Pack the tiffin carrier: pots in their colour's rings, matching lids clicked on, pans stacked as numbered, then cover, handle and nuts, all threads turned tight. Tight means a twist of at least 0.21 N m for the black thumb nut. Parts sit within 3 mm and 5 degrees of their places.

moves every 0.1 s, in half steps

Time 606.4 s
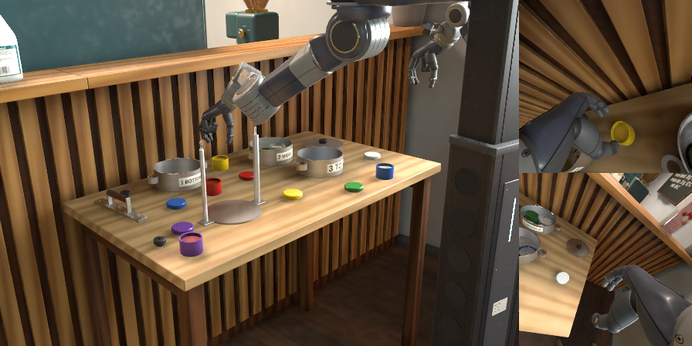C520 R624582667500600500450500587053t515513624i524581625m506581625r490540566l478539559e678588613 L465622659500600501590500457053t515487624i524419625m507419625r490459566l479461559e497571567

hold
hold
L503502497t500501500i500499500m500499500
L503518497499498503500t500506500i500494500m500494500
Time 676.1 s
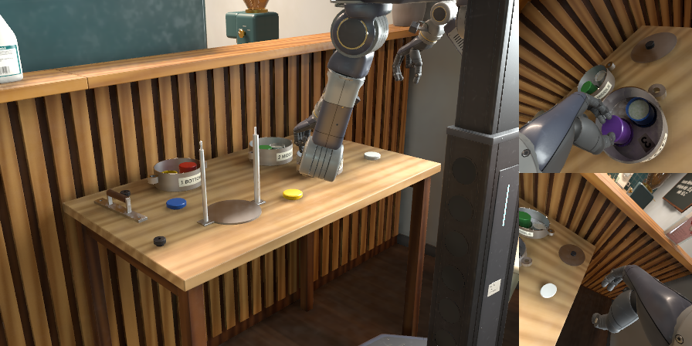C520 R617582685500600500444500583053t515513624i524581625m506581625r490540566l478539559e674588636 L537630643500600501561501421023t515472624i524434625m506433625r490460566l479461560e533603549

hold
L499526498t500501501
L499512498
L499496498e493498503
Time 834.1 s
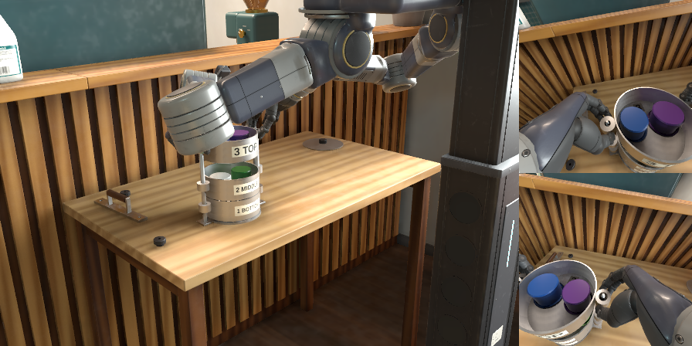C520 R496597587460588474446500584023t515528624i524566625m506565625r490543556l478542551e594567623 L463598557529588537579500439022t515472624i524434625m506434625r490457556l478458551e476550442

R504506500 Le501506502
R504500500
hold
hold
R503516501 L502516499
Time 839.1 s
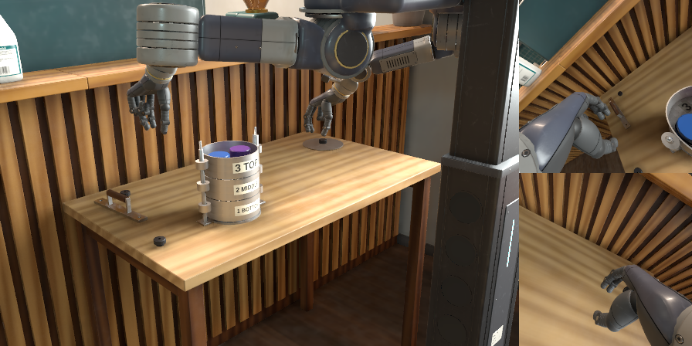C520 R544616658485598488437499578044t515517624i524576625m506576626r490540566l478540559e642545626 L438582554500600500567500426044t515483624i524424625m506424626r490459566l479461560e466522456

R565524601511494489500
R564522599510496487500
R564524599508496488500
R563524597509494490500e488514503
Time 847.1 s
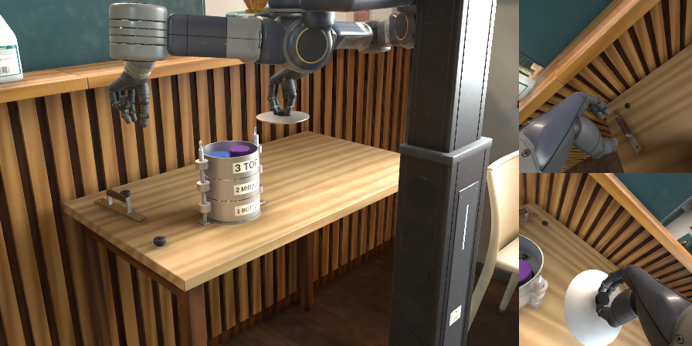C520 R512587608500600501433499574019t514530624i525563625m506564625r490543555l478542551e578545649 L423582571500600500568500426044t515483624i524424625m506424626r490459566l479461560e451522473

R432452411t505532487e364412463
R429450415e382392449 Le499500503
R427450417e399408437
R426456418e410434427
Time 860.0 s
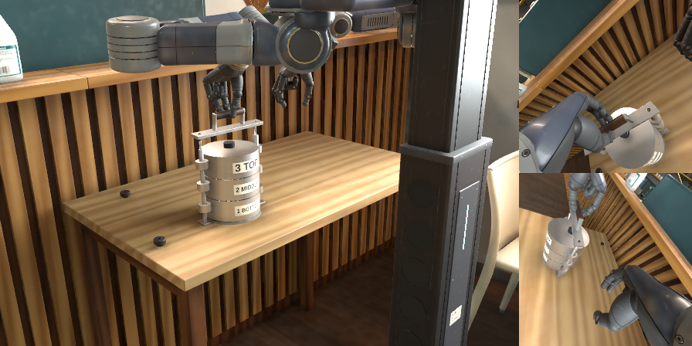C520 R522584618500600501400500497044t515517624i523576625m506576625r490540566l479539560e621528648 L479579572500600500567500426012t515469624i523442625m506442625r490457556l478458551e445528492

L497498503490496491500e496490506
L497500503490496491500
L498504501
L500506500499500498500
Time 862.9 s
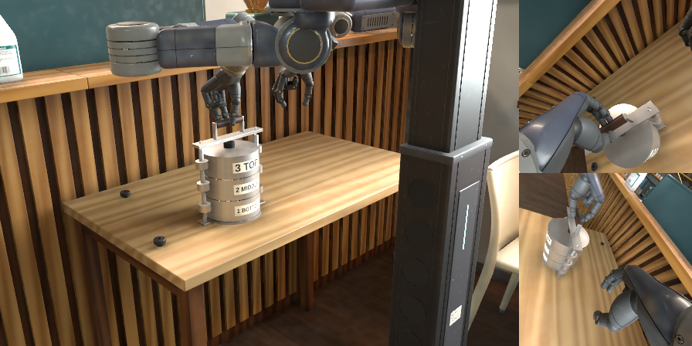C520 R522584618500600501400500497044t515517624i523576625m506576625r490540566l479539560e621528648 L479584572505600495568493427012t515469624i523442626m506442625r489457556l478458551e444530494

L502508499
L501508497
hold
hold
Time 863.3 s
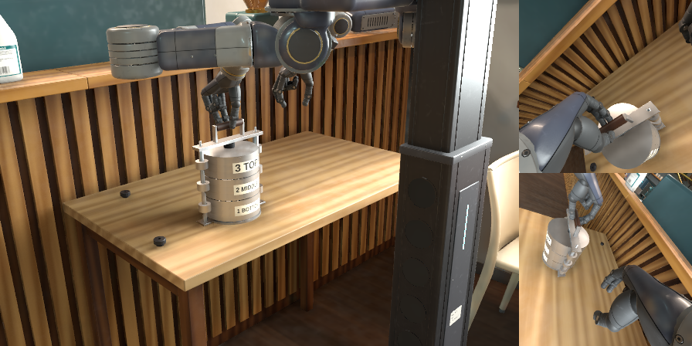C520 R522584618500600501400500497044t515517624i523576625m506576625r490540566l479539560e621528648 L479586572505600495568493427012t515469624i523442626m506442625r489457556l478458551e444532494

L502500499t502484495i499507497m500506498
Lt501494498i500503499m500502499
Lt500501500i500499500m500499500
Lt500502500i500498500m500498500
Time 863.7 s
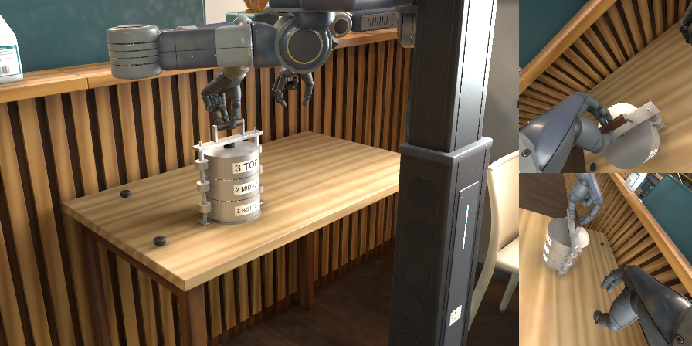C520 R522584618500600501400500497044t515517624i523576625m506576625r490540566l479539560e621528648 L479586573505600495568493427014t515470624i524441626m506441625r489457556l478458551e444532494

Lt500503500i499497500m500497500
Lt500504500i500496500m500496500
Lt500510500i500487500m500488500r500500503l500501501
Lt500507500r500500504l501502505
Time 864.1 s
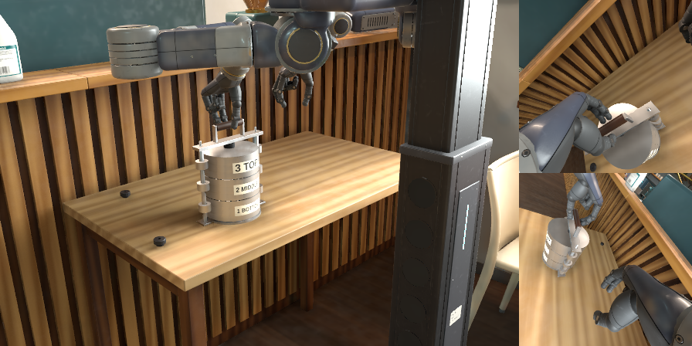C520 R522584618500600501400500497044t515517624i523576625m506576625r490540566l479539560e621528648 L479586573505600495568493427026t515476624i523435626m506435626r489457557l478459551e444532494

Lr501504505l501501504
Lr500502505l500501503
L501496497r500500503l501502503
Re500500500 L501480497r500499503l501502503e500482500
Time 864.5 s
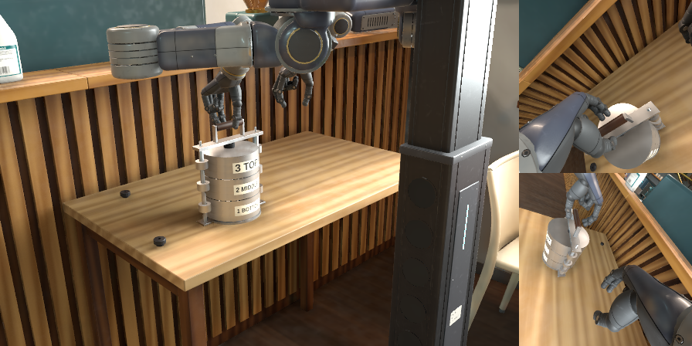C520 R522584618500600501400500497044t515517624i523576625m506576625r490540566l479539560e621528648 L479585572506600495568493427038t515480624i523426626m507427626r490459563l479461557e444532494

L501460497r500500502e503468501
L502450499r500500502e501474502
L502450499r500500501l500499501e501480502
L501468497r500501501e503482501
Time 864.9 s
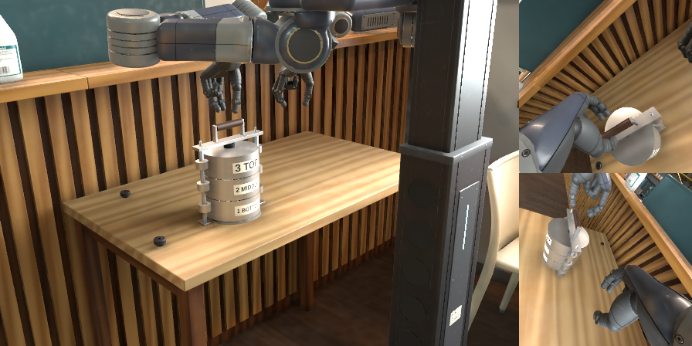C520 R522584618500600501400500497044t515517624i523576625m506576625r490540566l479539560e621527648 L479575572505600495568493427038t515480624i523426626m507427626r490459565l479462558e445526494

Lr500501501l500499501e503494501
L502498499
hold
hold
Lt500502501i500496501m499503498
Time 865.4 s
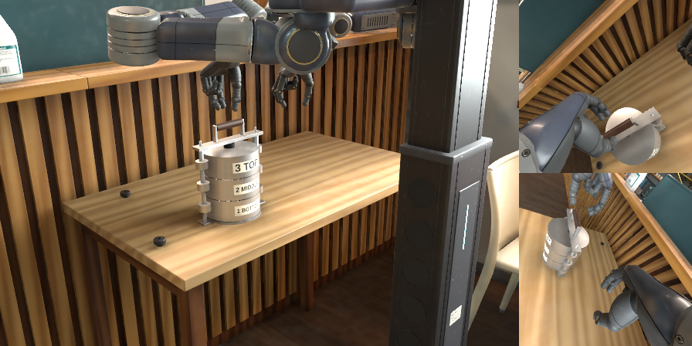C520 R522584618500600501400500497044t515517624i523576625m506576625r490540566l479539560e621527648 L479575572505600495568493427038t515480624i523426626m507427626r490460566l479461559e445525494

Lt500512502i498486502m499517488
Lt500523501i495476500m499525472
Lt501527498i495475497m500524457
Lt501520497i494483496m501512463
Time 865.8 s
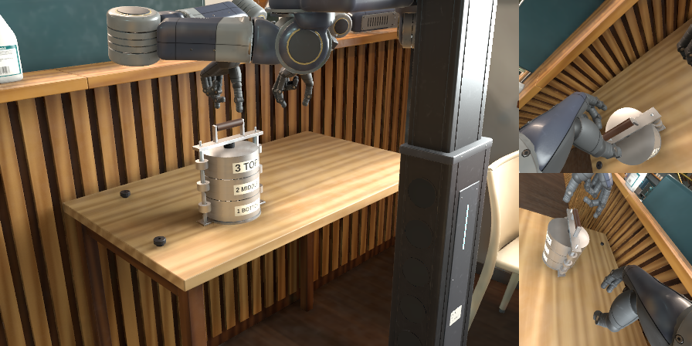C520 R522584618500600501400500497044t515517624i523576625m506576625r490540566l479539560e621527648 L479575572505600495568493427058t515501626i519403626m505453596r490460566l479461559e445525494

hold
Lt500504499
Li499499500
hold
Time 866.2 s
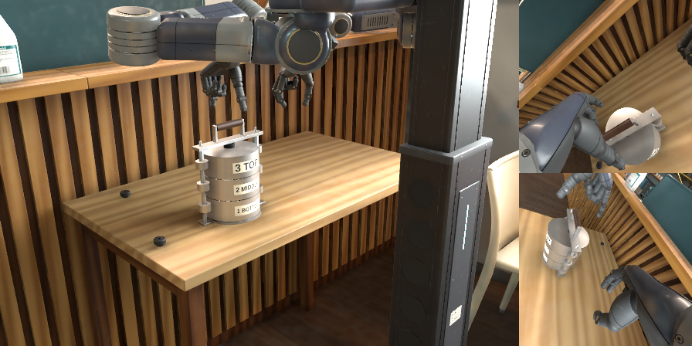C520 R522584618500600501400500497044t515517624i523576625m506576625r490540566l479539560e621527648 L479575572505600495568493427071t515512623i515394624m506456575r490460566l479461559e445525494

hold
L492490501t500495501i500512502
L479488506t500489502
L453508517501500502500t500487501i500512501
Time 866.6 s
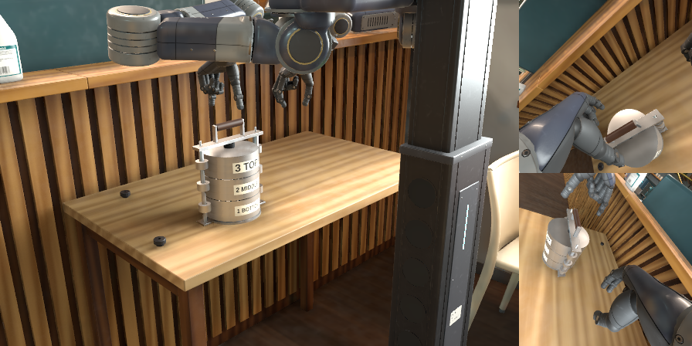C520 R522584618500600501400500497044t515517624i523576625m506576625r490540566l479539560e621527648 L477574573505600495568493427065t515509624i515402625m506456575r490460566l479461559e445525493

L427534528504500505500t500488500i500511500
L411552532507500506500t500490500i500511500e504536477
Re498496501 L408564533507500506500t499489500i500510500e504538483
L408570535505500507500t500489500i500511500e502542495
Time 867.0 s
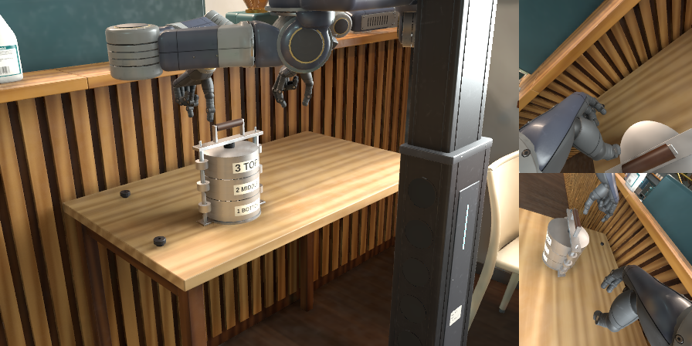C520 R522584618500600501400500497044t515517624i523576625m506576625r490540566l479539560e621527648 L461582579503600498568497427042t516494625i515416626m506456575r490460566l479461559e446532488

L408570535507500506500t500490500i500504500e503546503
L408570535507500506500t500492500i500505500e502544506
L410572532507500506500t500498499i500506499m500500499e502542516
L410570534507500506500i500503500
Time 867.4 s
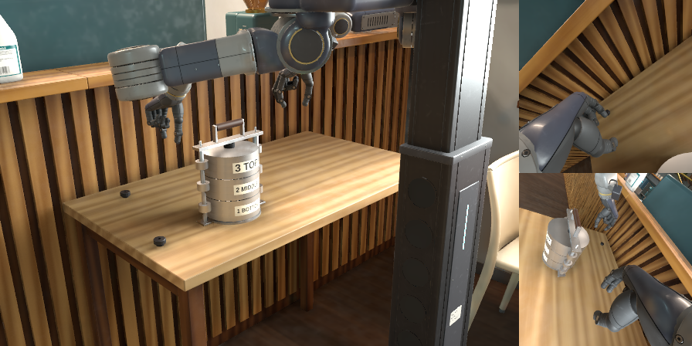C520 R522584618500600501400500497044t515517624i523576625m506576625r490540566l479539560e621527648 L438600588499600502568502427026t515482625i515425626m506457574r490460566l479461559e446541489

L408570535505500507500t500497499i500505499
L408570535505500507500t501489499i501510498m500500498r500499498l500500498e501538540
L411570536507500506500t500499501i500501500m500500501r500499500l500500501e502534547
L413568535507500506500i499495501m500500501r500500501e503532550
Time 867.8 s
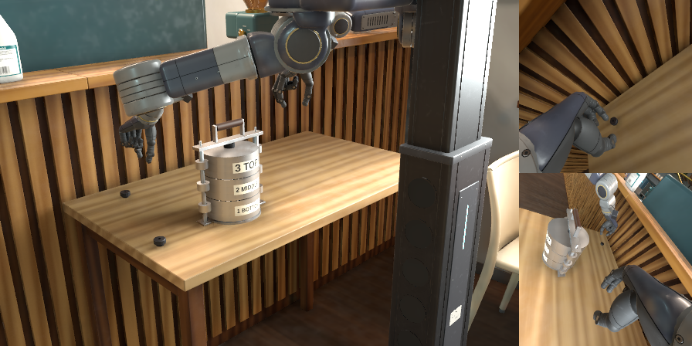C520 R522584618500600501400500497044t515517624i523576625m506576625r490540566l479539560e621526648 L420613595496600505568506427017t516476624i516433624m506457573r490459565l478461558e446549497

L418564533507500506500i499493501e505530554
L439546525
L461528516503500503500
L481512508
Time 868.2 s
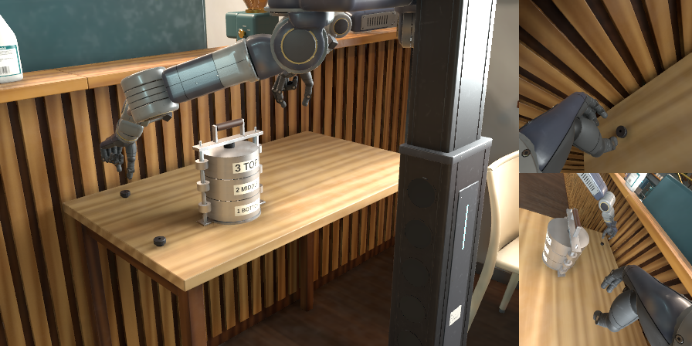C520 R522584618500600501400500497044t515517624i523576625m506576625r490540566l479539560e621527648 L403626602493599508567511427024t515481625i515426625m506457574r490460567l478461560e447554507

hold
hold
hold
hold
hold
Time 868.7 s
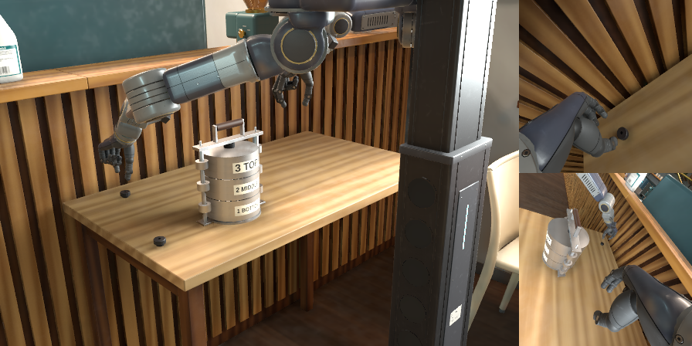C520 R522584618500600501400500497044t515517624i523576625m506576625r490540566l479539560e621527648 L402627602492599509568512427025t515481625i515426625m506457574r490460567l478461560e447555507

hold
L503498501
hold
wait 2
L502518499501500502500
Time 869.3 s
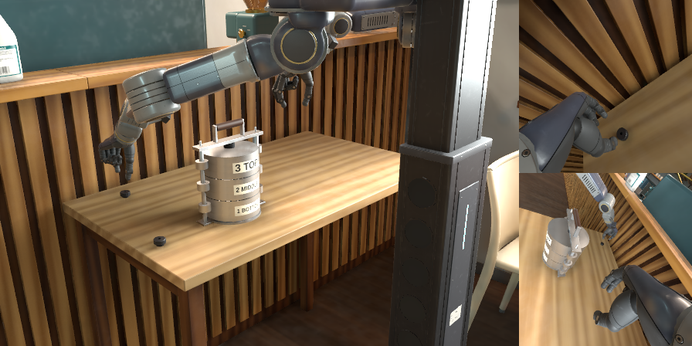C520 R522584618500600501400500497044t515517624i523576625m506576625r490540566l479539560e621527648 L402627603492599509568512427025t515481625i515426625m506457574r490460567l478461560e447555508

L502538499
L502554499
L502560499
L502550499e511522521
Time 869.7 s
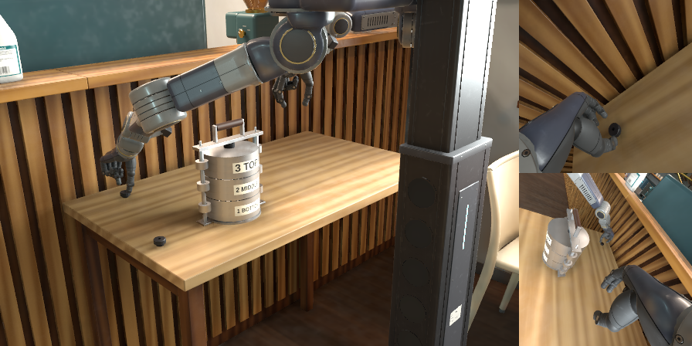C520 R522584618500600501400500497044t515517624i523576625m506576625r490540566l479539560e621527648 L402636603492599509567512427025t515481625i515426625m506457574r490460567l478461560e450561510

L502530499e507510517
L502512499
hold
hold
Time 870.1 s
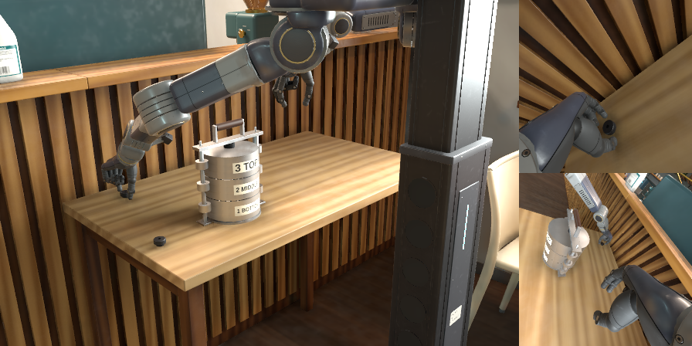C520 R522584617500600501400500497044t515517624i523576625m506576625r490540566l479539560e621526648 L402641603492599509567512427024t515481625i515426625m506457574r490460567l478461560e450562512

Lt501500500
hold
Rt500497501i499504501m500496498
Rt500488502i497514502m499480487
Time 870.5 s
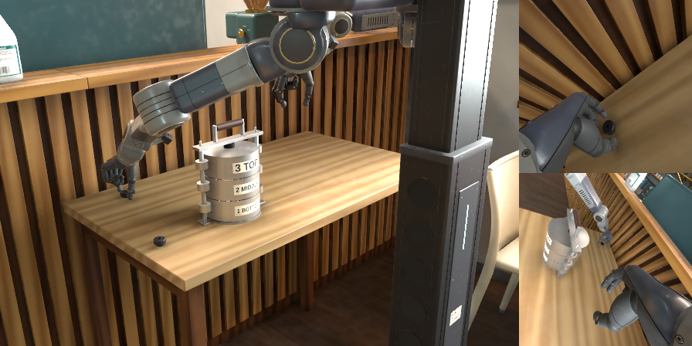C520 R522584618500600501400500497046t515515625i523579626m506573624r490540566l479539560e621527648 L402641603492599509567512427024t514481624i515426625m506457574r490460567l478461560e450562512

Rt500478501i495520501m499472471 Lt501500500
Rt500476498i494523497m500474459
Rt501483497i495515497m501488465
Rm501496483
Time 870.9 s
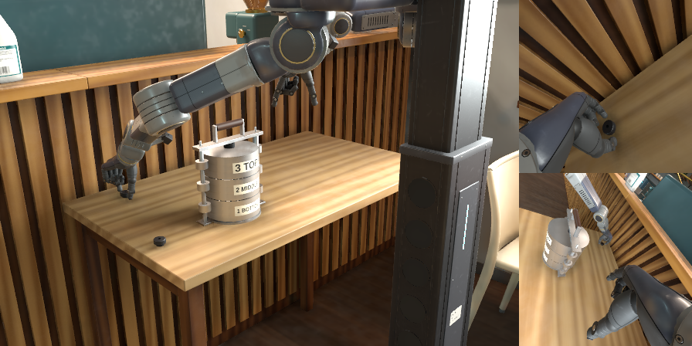C520 R522584618500600501400500497069t515490624i516604624m506544579r490540566l479539560e621527648 L402641603492599509567512427024t514481624i515426625m506457574r490460567l478461560e450562513

Rt500496499m501499493 Lt502500500
Rm500500497
Rm500500497
Lt501496500i500504500
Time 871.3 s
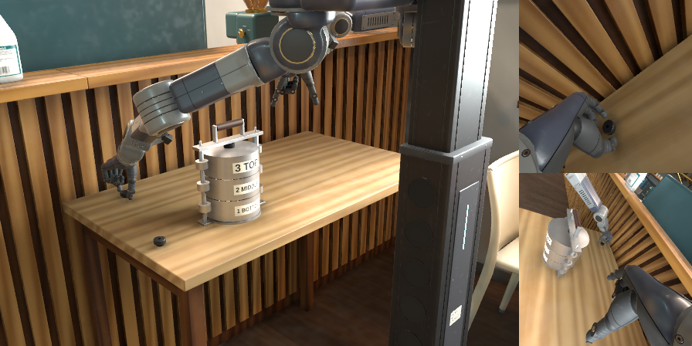C520 R522584618500600501400500497072t515487623i516605624m506544575r490540566l479539560e621527648 L402641603492599509567512427024t515481624i515426625m506457574r490460567l478461560e450562513

Lt500489500i500512500
Li500512500
Lt500489500i500508500
L501504497t501499500i500502500
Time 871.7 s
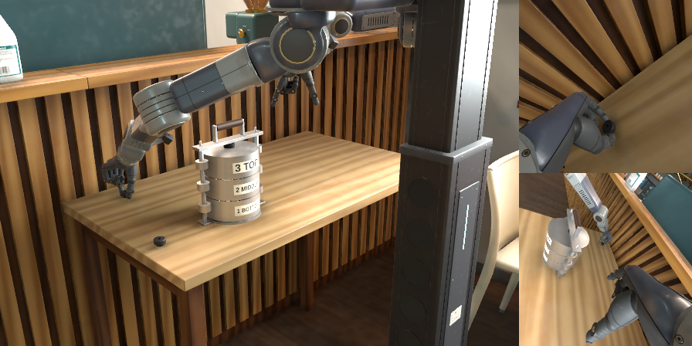C520 R522584618500600501400500497072t515487623i516605624m506543574r490540566l479539560e621527648 L402641603492599509567512427013t514474625i515434626m506457574r490460567l478461560e450562513

Lt501495499i501508498m500500499r500500498l501500499
Lt502489496i503515495m500500497r500500497l501500497
Lt502484496i503518494r500500497
L501502497t502484495m500500497r500500497l501500497
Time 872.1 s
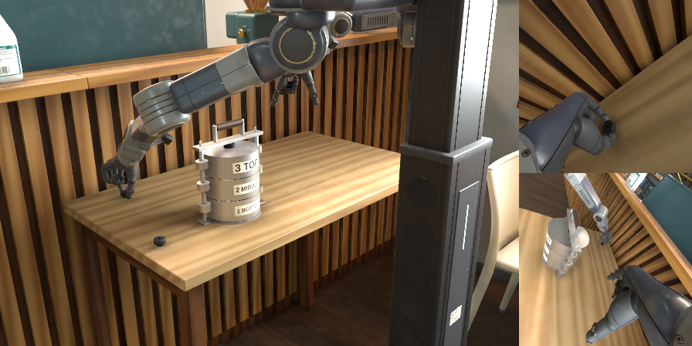C520 R522584618500600501400500497072t515487623i516605624m506543574r490540566l479539560e621527648 L402642603492599509567512427012t515474624i516437625m506457571r490460564l479461557e450562512

L502486499t502483496m500500497r500500497l501500497
L504462498i502516495m500500497r500500497
L516424496m500500497r500500497l500500498
L530396494m500500497r500500497l500500498e480454463
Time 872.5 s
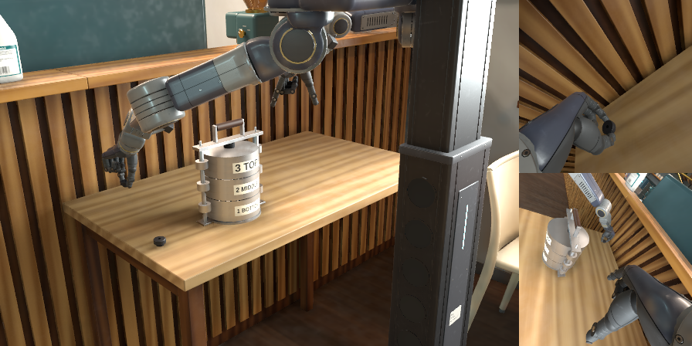C520 R522584618500600500400500497072t515487623i516605624m506543574r490540566l479539560e621527648 L403633603492599509567512427012t515474624i515437625m506456568r490460560l479461555e449559508

L538384493e480444463
L545382493t502483495m500500497r500499498l500499498e483442468
L546382492e487442473
Re498508501 L546384492e489438479
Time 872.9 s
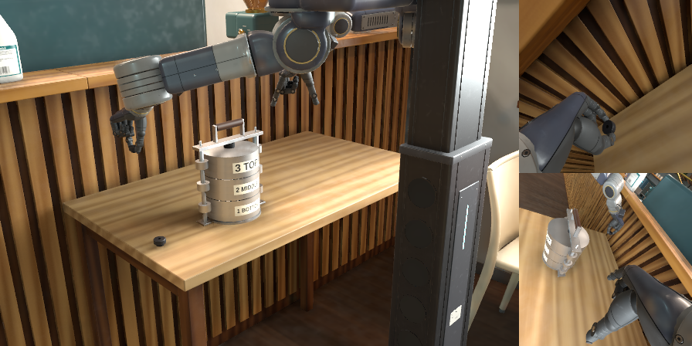C520 R522584618500600501400500497072t515487623i516605624m506543574r490540566l479539560e621526648 L413605601491599509567513427011t515473624i515437625m506456564r490459558l479460552e445547500

L547384494500498500500m500499498r499499499l500499499e491438484
L549384493e494438490
L549386493e496436495
L545394493r500499499l500499499
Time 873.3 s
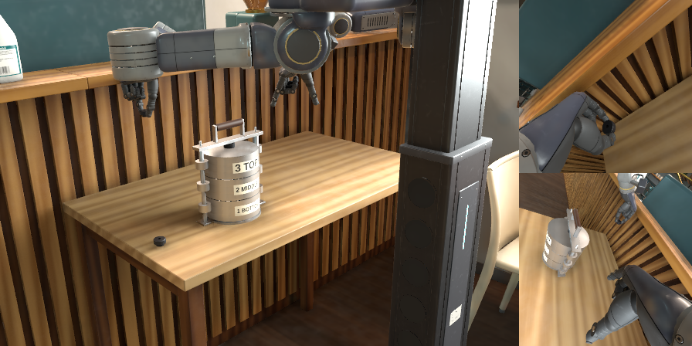C520 R522584618500600501400500497072t515487623i516605624m506543574r490540566l479539560e621528648 L422583600491599509568513428012t515473624i515437625m506455563r490459557l478459551e444533497

L533418495
L522448495
L512476497
hold
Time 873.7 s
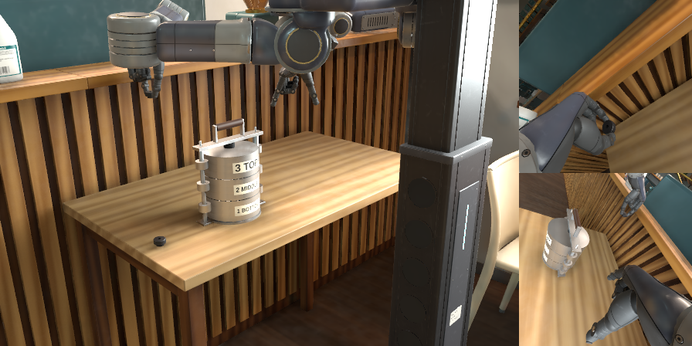C520 R522584618500600501400500497072t515487623i516605624m506543574r490540566l479539560e621527648 L427571600491599509568513428012t515473624i515437625m506455563r490458556l478458551e444527496

hold
hold
L502498499
B496507500
B488518500
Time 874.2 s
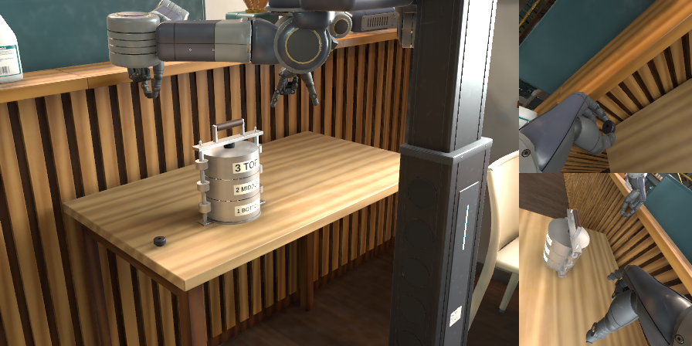C520 R522584617500600500400500497072t515487623i516605624m506543574r490540566l479539560e621527647 L427571599491599509568512428012t515473624i515437625m506455563r490458556l478458551e444527495

R499498492500500500500 B480530499
B473539499
B469545499
B467548499
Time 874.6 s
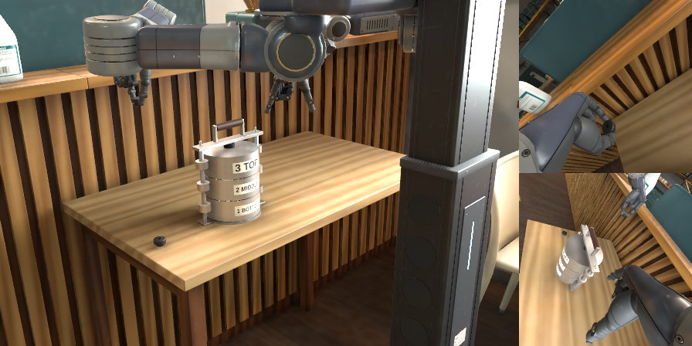C520 R517584594500600500400500497072t515487623i516605624m506543574r490540566l479539560e616527628 L422570576491599509568513428012t515473624i515437625m506455563r490458556l478458551e440527476

B469547498
B472541498
B478532499
B485522500
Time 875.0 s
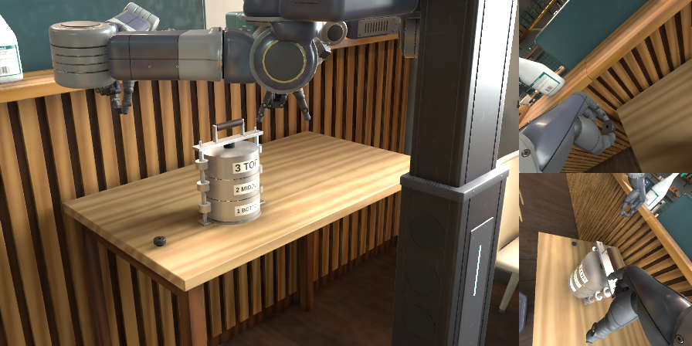C520 R512584574500600501400500497072t515487623i516605624m506543574r490540566l479539560e612528606 L417571557491599510568513427012t515473624i515437625m506455563r490458556l478458551e434527456

B493510500
hold
hold
hold
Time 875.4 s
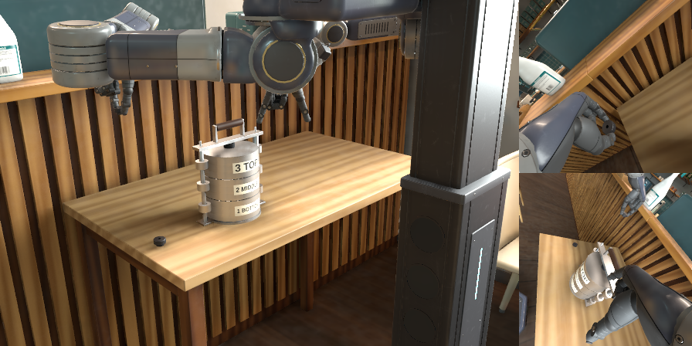C520 R513584574500600500400500498072t515487623i516605624m506543574r490540566l479539560e612528603 L418571557491599509567512427012t515473624i515437625m506455563r490458556l478458551e434527454

hold
hold
hold
hold
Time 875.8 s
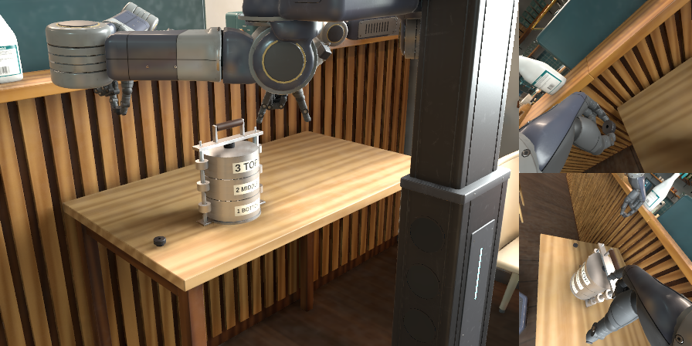C520 R512584573500600500400500497072t515487623i516605624m506543574r490540566l479539560e612528603 L417570556491599509568513427012t515473624i515437625m506455563r490458556l478458551e434527453

hold
hold
R494506485t500503501i499494502
R484516466501500502500t500511501i499485501
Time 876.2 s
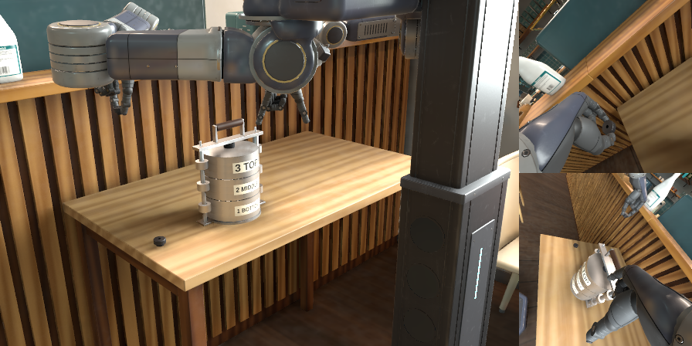C520 R512585572500600500400500497071t515488623i515604624m506543574r490540566l479539560e610528604 L418571556491599509568513427012t515473624i515437625m506455563r490458556l478458551e434527453

R467530444502502504500t500511501i500485501
R451542427500502504500t500513500i500490499
R441550418500502504500t500512500i500489500
R433552419500502504500t500513500i500487500e373562502
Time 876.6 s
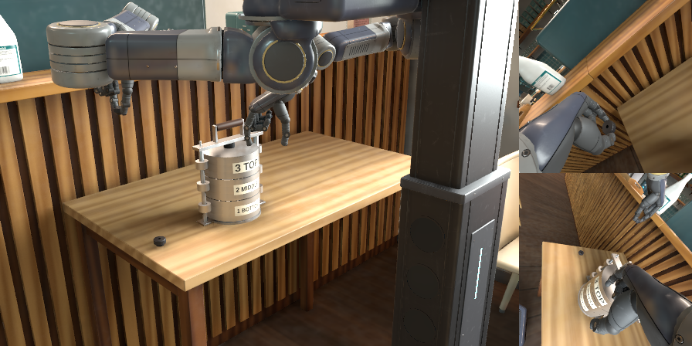C520 R502593558497600500400497499046t515504624i515586625m506543574r490540566l479539560e591537608 L417571556491599509568513427012t515473624i515437625m506455563r490458556l478458551e434527453

R426552424500504504500t500513500i500488500e374562488
R422552430500504506500t500511500i500495500e381562473
R418552436500502506500t500501500i500498500e392556464
R413550445500502506500t501505500i501491499m500500498r500500499l500500499e402550456
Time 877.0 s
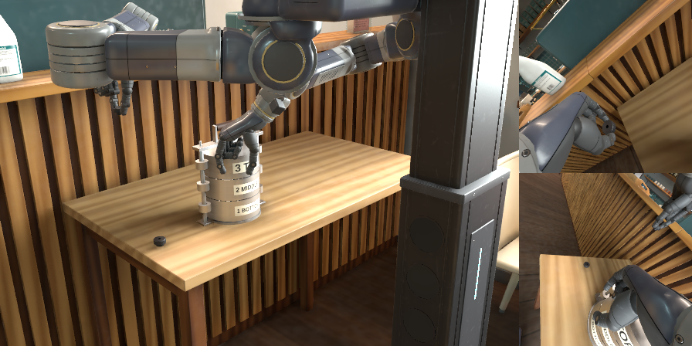C520 R482607541494600500400494501029t515516624i515575625m506543574r490540566l478539560e565550602 L417571556491599509568513427012t515473624i515437625m506455563r490458556l478458551e434527453

R408550453500502506500t500503500i500498500m500501500r500501500l500499500e411544450
R404550459500502506500t500507499i500494499m500500499r500500499l500500499e418536447
R400548467500502506500t499501500i499503500m500500501r500500501l501500500e425528444
R399546474500502504500e431522442
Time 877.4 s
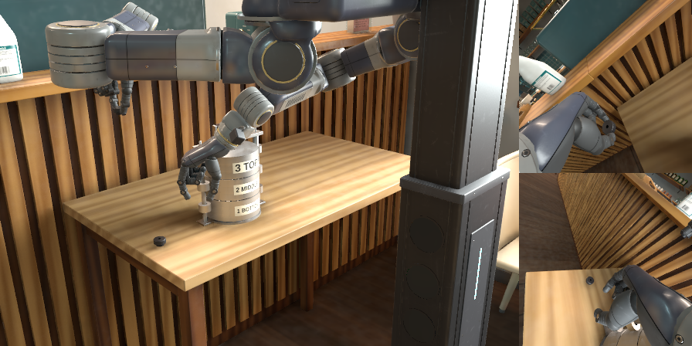C520 R460618532491600501400491502022t515521624i515572625m506543574r490540566l479539559e546558591 L417571556491599509568513427012t515473624i515437625m506455563r490458556l478458551e434527453

R397542481500502504500e437516441
R404538487500504506500t500499500e444512441
R429526494e460506454
R454514499e475504469
